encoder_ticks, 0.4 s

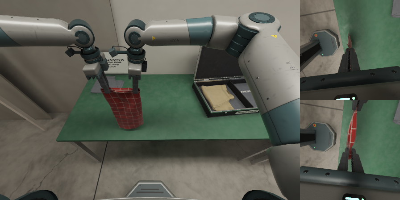R joints 101 11 -93 98 -80 81 -4, 549 76 410, 0 11 -99, 100 0 0, 10. L joints 113 44 -110 114 104 -78 -24, 548 215 409, 0 -5 -100, 100 1 0, 3. Torso joints 886. Base. Head 0 49. Camera 135 3 808, 66 0 -75, 0 -100 0
3196,2173,985,3165,1141,2967,2008,10,3334,2552,797,3348,3236,1164,1776,3,886,0,0,2048,2048,2602

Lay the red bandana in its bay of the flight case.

3241,2314,997,3276,1189,2995,1979,6,3366,2424,832,3333,3297,1171,1880,0,885,0,0,2048,2048,2601
